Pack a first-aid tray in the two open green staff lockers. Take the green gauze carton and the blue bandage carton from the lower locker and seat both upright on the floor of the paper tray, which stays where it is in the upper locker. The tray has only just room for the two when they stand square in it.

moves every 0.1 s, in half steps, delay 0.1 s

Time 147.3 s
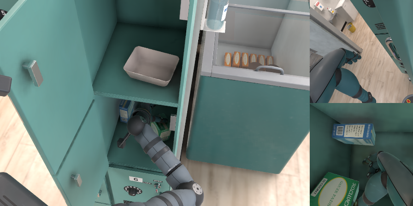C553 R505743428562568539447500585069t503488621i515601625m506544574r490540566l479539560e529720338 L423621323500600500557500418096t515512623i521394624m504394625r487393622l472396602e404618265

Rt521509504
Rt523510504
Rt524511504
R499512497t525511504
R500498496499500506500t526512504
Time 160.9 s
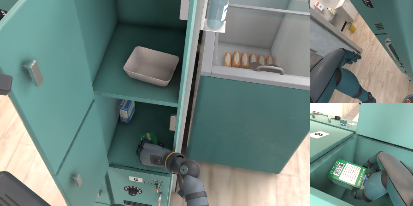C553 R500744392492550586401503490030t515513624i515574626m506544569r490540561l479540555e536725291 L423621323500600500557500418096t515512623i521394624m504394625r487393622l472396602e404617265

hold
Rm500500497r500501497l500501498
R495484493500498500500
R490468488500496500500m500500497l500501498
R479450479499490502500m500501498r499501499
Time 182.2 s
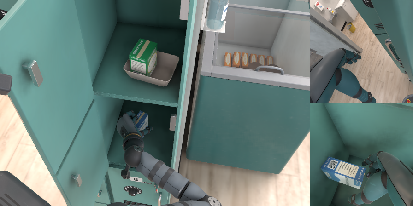C553 R490739413548548573417498556055t515499624i515595626m506544574r490540566l478539560e539716324 L423621323500600500557500418096t515512623i521394624m504394625r487393622l472396602e404617265

Rt500503500i500498500
Rt500506500i500496500
hold
R499500497t500505500i500496500
Rt500505500i500496500
Rt500505500
Rt500505500i500496500
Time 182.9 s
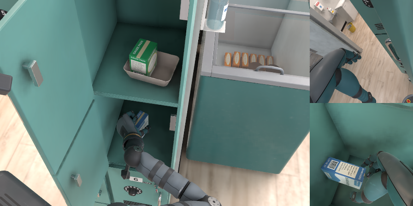C553 R490739413548548573417498556044t515508624i515589626m506544574r490540566l478539560e539716324 L423621323500600500557500418096t515512623i521394624m504394625r487393622l472396602e404617265

Rt500505500i500496500
Rt500504500i500496500
Rt500504500i500496500
Rt500503500i500496500
Rt500503500i500496500
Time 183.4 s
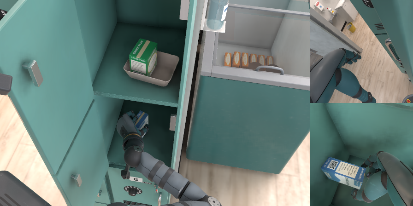C553 R490739413548548573417498556034t515514624i515582626m506544574r490540566l478539560e539716324 L423621323500600500557500418096t515512623i521394624m504394625r487393622l472396602e404617265

Rt500503500i500496500
Rt500503500i500495500
Rt500503500i500495500
Rt500504500i500494500
Rt500504500i500494500
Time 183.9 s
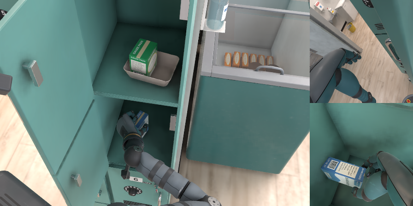C553 R490739413548548573417498556026t515518624i515575626m506544574r490540566l478539560e539716324 L423621323500600500557500418096t515512623i521394624m504394625r487393622l472396602e404617265

Rt500504500i500494500
Rt500504500i500494500
Rt500504500i500494500
Rt500501500i500497499
Rt500505499i500494498m500500499r500500499l501501499
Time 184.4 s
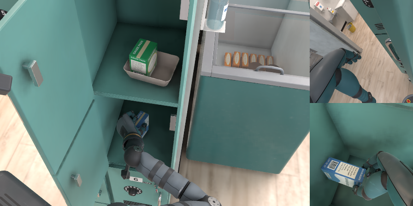C553 R490739413548548573417498556020t515522625i515569626m506544574r490540566l478539560e539716324 L423621323500600500557500418096t515512623i521394624m504394625r487393622l472396602e404617265

Rt500509498i501490497m500500497r500500497l501500497
Rt501512497i501489497l501500497
Rm500500497r500500497l501500497
Rt501512498i502489498m500500497r500500497l501500497
Rm500500497r500500497
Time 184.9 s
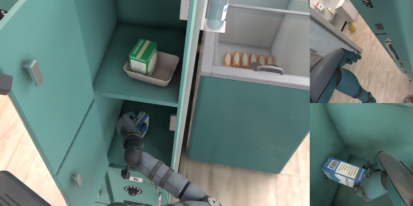C553 R490739413548548573417498556018t515523624i515568625m506544570r490540562l479539556e539716324 L423621323500600500557500418096t515512623i521394624m504394625r487393622l472396602e404617265

Rt500511498i501488497m500500497r500500497l500500498
hold
R499494497m500500497r500501497l500501498
R500478496498500499500
R498460490494498499500m500500497l500501498
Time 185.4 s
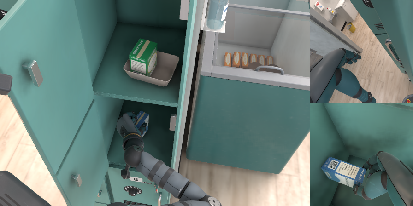C553 R490737413548548573417499556018t515523624i515568625m506544565r491541558l479540553e540715325 L423621323500600500557500418096t515512623i521394624m504394625r487393622l472396602e404617265

R494438479489494499500m500501498r499501499l500501499
R492420467484490497500
R486412455484478497500
R483408447485468499500m500501499r500501499l500501499
R483412438488460501500
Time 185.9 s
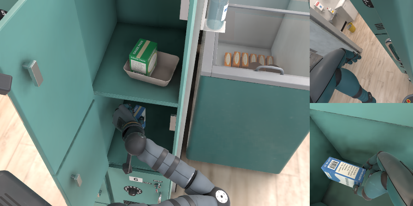C553 R487716404537558573409507541018t515523624i515568625m506545563r490542557l478541551e543706326 L423621323500600500557500418096t515512623i521394624m504394625r487393622l472396602e404617265

R484420432491454505500
R481426429496450505500
R480428426498450504500
R483426425502456505500
R485422426504462506500
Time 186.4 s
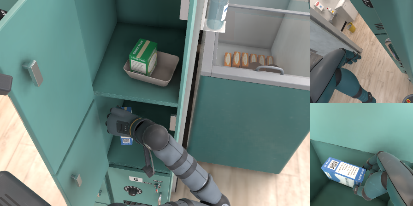C553 R480696385500560580400504497019t515523624i515568625m506546563r490542556l478542551e542709325 L423621323500600500557500418096t515512623i521394624m504394625r487393622l472396602e404617265

R487420427502466505500
R488418428503468504500
R495414433504474502500
R503408439505480503500
R507402453507488503500
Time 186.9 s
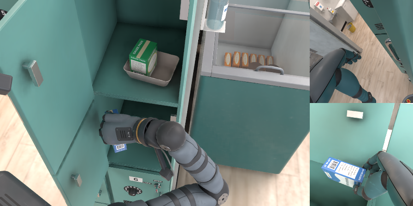C553 R477672366476556579405502470019t515523624i515568625m506546563r490542556l478542551e541698335 L423621323500600500557500418096t515512623i521394624m504394625r487393622l472396602e404617265

R515398465511498505500
R524396478512506508500
R530398488512514508500
R539402501513524506500
R546406516515530505500
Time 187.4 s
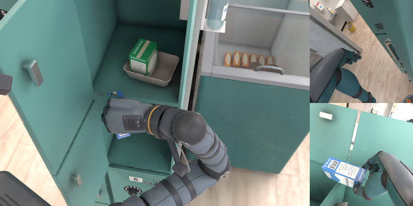C553 R485644362481546587402500478019t515523624i515568625m506546563r490542556l478542551e539677341 L423621323500600500557500418096t515512623i521394624m504394625r487393622l472396602e404617265

R550420533515538501500
R556434549511546496500
R554450564506550492500e480456508
R547466572502548492500
R536482577498540495500
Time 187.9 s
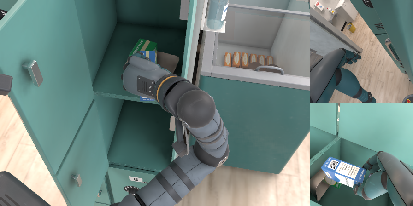C553 R501627377519540590402504519019t515523624i515568625m506546563r490542556l478542551e535663343 L423621323500600500557500418096t515512623i521394624m504394625r487393622l472396602e404617265

R526492575496532498500
R519500567496524505500t499511497r500501500
R513504555495516511500
R509506542497510512500
R506508529497506510500
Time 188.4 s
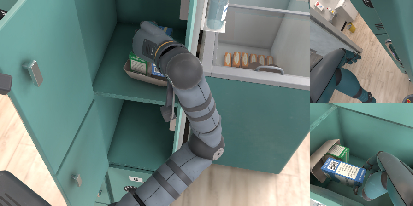C553 R507628395533546582407500538019t514523624i515567625m506546563r490543556l478542551e533663344 L423621323500600500557500418096t515512623i521394624m504394625r487393622l472396602e404617265

R505504513
R502500501
hold
hold
hold
R498510499500502500500
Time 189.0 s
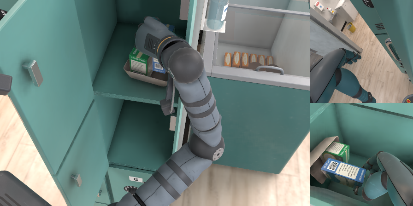C553 R508628397533548581408498539019t514523624i515567625m506546563r490543556l478542551e533663345 L423621323500600500557500418096t515512623i521394624m504394625r487393622l472396602e404617265

R496524503500504500500
R496532500
R496536498500502500500
R499532497
R499526497
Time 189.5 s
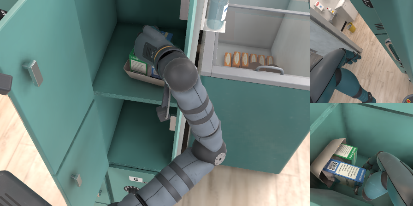C553 R507637398535548581409498541019t514523624i515567625m506546563r490543556l478542551e536670344 L423621323500600500557500418096t515512623i521394624m504394625r487393622l472396602e404617265

R497520496
R498514495
R500506496
Rt501512498
hold
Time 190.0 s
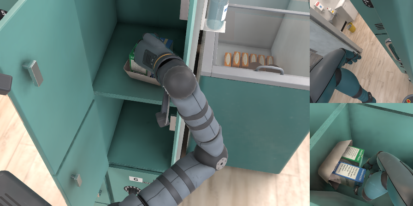C553 R507640398535548580409498541019t514523624i515567625m506546563r490543556l478542551e537673344 L423621323500600500557500418096t515512623i521394624m504394625r487393622l472396602e404617265

hold
Rt501506499i501494499
Rt500500499i500499500
Rt500499500i500501500
Rt500499500i500502500
Rt500498500i500502500
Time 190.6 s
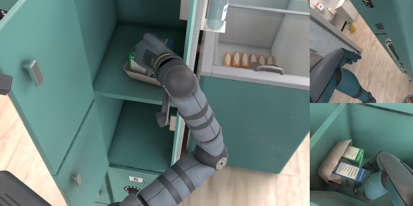C553 R507640398535548580409498541022t514521624i515569625m506546563r490543556l478542551e537673344 L423621323500600500557500418096t515512623i521394624m504394625r487393622l472396602e404617265

Rt500498500i500502500
Rt500494500i500508500m500499504r500499502l500499503
Rm500499506r500498506
Rt501498501m500500506r500499505l501498506
Rm500500506r500499503l500499504
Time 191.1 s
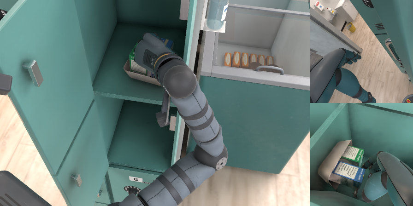C553 R507640398535548580409498541031t514515624i515577626m506544567r490541560l478541554e537673344 L423621323500600500557500418096t515512623i521394624m504394625r487393622l472396602e404617265

Rm500499505r500500502l500500503
Rm500499504r500500502l500500502
Rr500500502
Rr500500502
Rr500500502l500500501
R498490490
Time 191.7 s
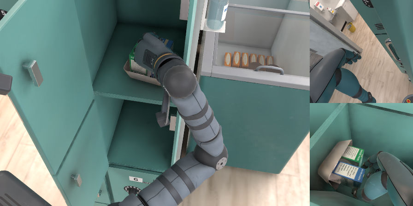C553 R507640398535548580409498541030t515516625i515578626m506544574r490541565l478540558e537673344 L423621323500600500557500418096t515512623i521394624m504394625r487393622l472396602e404617265

R494478479r500499501
R489466463502498501500l501499501
R483458447502494501500
R476460431500488500500
R470468419500478500500e489468499
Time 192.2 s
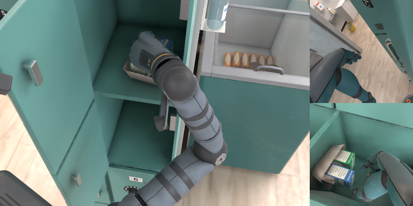C553 R503632387531547583407498536030t515516625i515578626m506544574r490540566l479539560e535665343 L423621323500600500557500418096t515512623i521394624m504394625r487393622l472396602e404617265

R469478423500472500500
R470488434498470499500
R473492447498470499500
R476496457499474502500
R481496466499478502500
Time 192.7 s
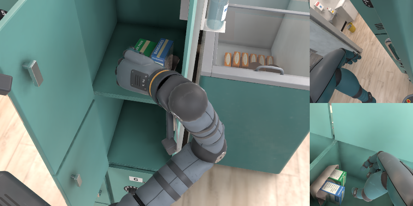C553 R494628371508547588401498510030t515516625i515578626m506544574r490540566l479539560e534661343 L423621323500600500557500418096t515512623i521394624m504394625r487393622l472396602e404617265

R484498472500482500500
R489498481500488500500
hold
R498498495500498500500
hold
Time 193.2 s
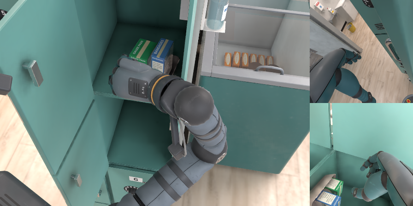C553 R492628368499548588400498500030t515516625i515578626m506544574r490540566l479539560e534661342 L423621323500600500557500418096t515512623i521394624m504394625r487393622l472396602e404617265

hold
hold
hold
hold
hold
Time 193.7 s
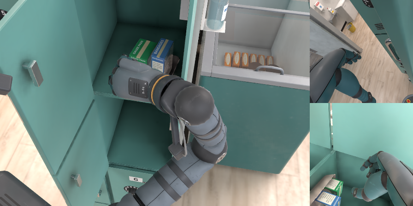C553 R492628368499548588400498500030t515516625i515578626m506544574r490540566l479539560e534661342 L423621323500600500557500418096t515512623i521394624m504394625r487393622l472396602e404617265

hold
hold
hold
hold
hold
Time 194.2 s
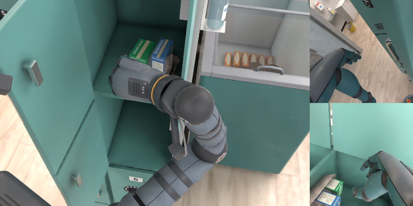C553 R492628368499548588400498500030t515516625i515578626m506544574r490540566l479539560e534661342 L423621323500600500557500418096t515512623i521394624m504394625r487393622l472396602e404617265

done
